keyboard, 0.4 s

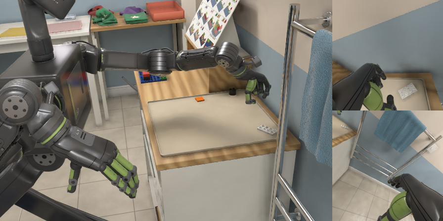R -151 437 534, 0 100 0, 100 0 0, 96, tips 15 -12 123, 21 106 124, 4 106 125, -13 107 122, -28 104 102. L 288 576 1112, 14 97 -18, -78 -1 -62, 26, tips 16 -18 107, 16 -76 108, 6 -44 74, -10 -40 66, -21 -39 59. Base. Camera 679, -3 47 88, 100 6 0

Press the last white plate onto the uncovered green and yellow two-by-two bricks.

L> d29 f55 s32 k1 q2
